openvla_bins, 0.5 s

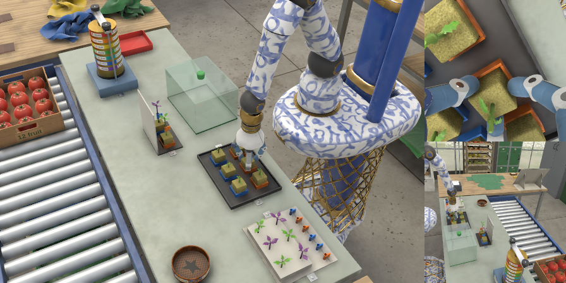R 119 63 1455, 1 71 71, 81 41 -42, 35, tips 0 -27 146, 20 11 146, -23 13 146. Base. Camera 1105, 0 -72 -70

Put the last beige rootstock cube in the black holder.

128 129 129 127 126 130 35 128 128 129 129 129 128 128 128 128 128 128 128
